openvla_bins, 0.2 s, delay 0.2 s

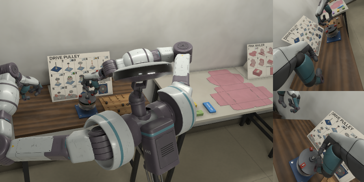R -296 5 1934, -19 81 55, -80 -45 40, 6, tips 24 37 133, 27 74 136, 9 54 86. L -614 37 1809, -13 80 59, -61 40 -68, 17, tips 25 -32 134, 26 -84 135, 9 -55 93. Camera 1326, 13 -80 -59

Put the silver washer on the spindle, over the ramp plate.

125 130 126 128 129 127 0 128 128 128 128 128 128 128 128 128 128 128 128 128 128 128 37 128 128 128 128 128 128 128 128 128
